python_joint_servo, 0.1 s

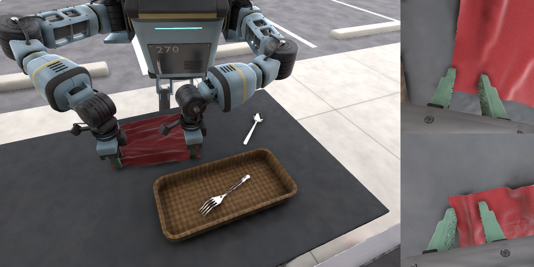R joints 129 38 -114 94 -86 70 137, 550 -220 13, 1 0 -100, -99 -11 -1, 34. L joints 117 13 -98 84 86 -81 -12, 532 22 14, 2 1 -100, -99 -11 -2, 33. Torso joints 348. Base. Camera 969 -2 552, -69 8 -72, 9 100 2
right.servo_j([2.245, 0.660, -1.996, 1.632, -1.493, 1.220, 2.395])
right.gripper.move(0.034)
left.servo_j([2.041, 0.229, -1.706, 1.467, 1.493, -1.411, -0.213])
left.gripper.move(0.033)
torso.move(0.348)
base.move(0.000, 0.000, 0.000)

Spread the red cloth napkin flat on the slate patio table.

right.servo_j([2.239, 0.654, -1.997, 1.621, -1.487, 1.223, 2.380])
right.gripper.move(0.024)
left.servo_j([2.035, 0.227, -1.705, 1.457, 1.497, -1.411, -0.213])
left.gripper.move(0.023)
